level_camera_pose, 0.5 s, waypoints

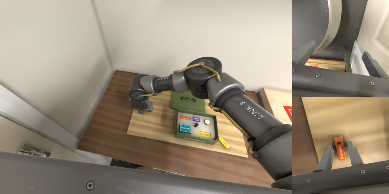R -11 670 382, 7 94 33, 98 0 -19, 34. L -270 1094 -18, 1 100 9, -95 -2 33, 110. Camera 1519, 0 82 57, 100 0 0
R497668346507594533598500481034 L433774245501600509405498533110

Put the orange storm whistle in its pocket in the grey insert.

R497667346507594533598500481016 L432774245
